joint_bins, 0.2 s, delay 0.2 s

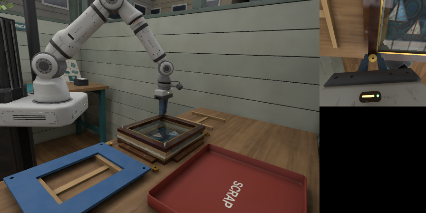R joints -2 39 105 0 36 38, 589 15 79, 0 0 -100, -59 -81 0, 24. Torso joints 521. Base. Camera 466 -892 351, 11 96 -26, 99 -10 5

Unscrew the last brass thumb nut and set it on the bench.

128 128 128 128 128 40 1 128 128 128 128
